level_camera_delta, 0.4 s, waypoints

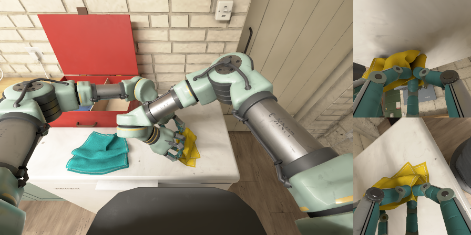R 12 518 292, 57 81 12, -69 56 -46, 1, tips 0 -9 143, 7 3 142, -8 4 142. L 15 517 385, 57 81 -15, 5 15 99, 2, tips 0 11 144, 7 -5 143, -7 -2 141. Base. Head 0 48. Camera 601, 0 75 66, 100 0 0

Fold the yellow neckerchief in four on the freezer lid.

R483509499500500500512t500517490i477489482m523487482 L482509500500500500510t500481489i477514482m522511483 B500500500
